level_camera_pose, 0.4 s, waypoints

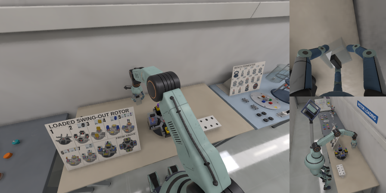R -65 631 576, 0 100 0, 57 0 82, 53, tips 0 -34 147, 29 17 146, -30 18 147. Base. Camera 683, 0 73 69, 100 0 0
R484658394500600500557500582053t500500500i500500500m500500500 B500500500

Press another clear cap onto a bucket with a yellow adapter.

R484646394500600500542500591038t500507498i494496498m507495498 B500501500
